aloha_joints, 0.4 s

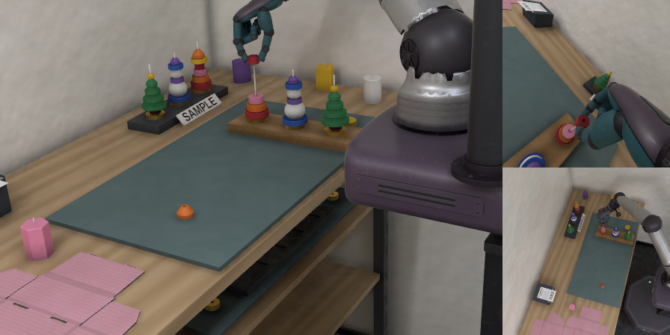R joints 36 52 -10 66 52 65 -87, 581 -292 1016, -7 16 -98, 91 42 0, 10, tips 15 29 124, 15 62 125, 7 45 63, -10 42 56, -22 41 51. Torso joints 748. Base. Camera -330 1080 1504, 51 -75 -41, -84 -54 -7
[0.623, 0.904, -0.181, 1.160, 0.904, 1.140, -1.522, 0.10, 0.015, 0.029, 0.124, 0.015, 0.062, 0.125, 0.007, 0.045, 0.063, -0.010, 0.042, 0.056, -0.022, 0.041, 0.051, 0.748, 0.000, 0.000, 0.000]

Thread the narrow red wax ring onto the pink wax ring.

[0.628, 0.928, -0.171, 1.166, 0.912, 1.116, -1.544, 0.00, 0.015, 0.036, 0.122, 0.016, 0.054, 0.123, 0.007, 0.045, 0.063, -0.010, 0.042, 0.057, -0.021, 0.041, 0.051, 0.748, 0.000, 0.000, 0.000]
